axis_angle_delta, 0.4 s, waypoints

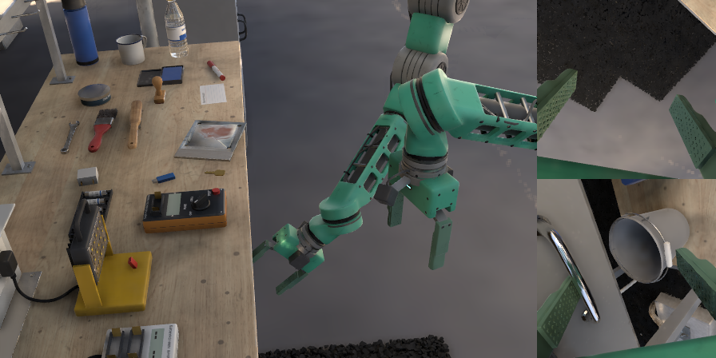R 485 -136 16, 69 -24 -68, -64 23 -73, 104. L 347 212 346, 1 0 -100, 0 -100 0, 104. Base. Camera 822 803 991, -30 -76 -58, -92 40 -6

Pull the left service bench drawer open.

right position: -11.4 3.3 -0.9; rotation: 0.15 0.78 0.61 12.4
left position: -0.6 0.3 -0.1; rotation: 0.45 0.89 -0.02 0.3
base: 0.0 0.0 0.0
